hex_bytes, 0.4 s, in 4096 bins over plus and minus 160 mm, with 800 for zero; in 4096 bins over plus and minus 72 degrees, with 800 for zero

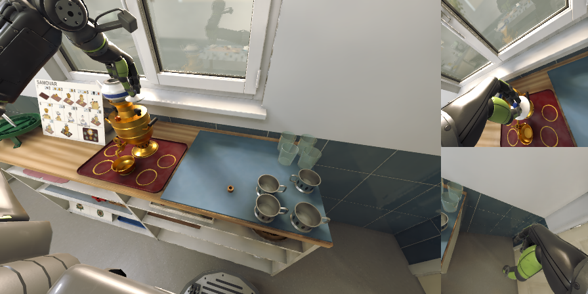R 506 241 118, 1 100 -1, 68 0 73, 38, tips 15 10 124, 15 84 125, 6 43 74, -10 40 66, -22 39 60. L -269 190 458, 0 100 -1, 6 -1 -100, 6, tips 15 -36 124, 24 -56 125, 6 -59 125, -10 -43 56, -22 -42 51. Base. Head 14 43. Camera 544, 0 68 73, 100 0 0

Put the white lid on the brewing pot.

8047FF7FE8008008009A580080080080080080080080080080080080080080080046B4C76227FE802706FFF800800800800800800800800800800800800800800800800800800800800
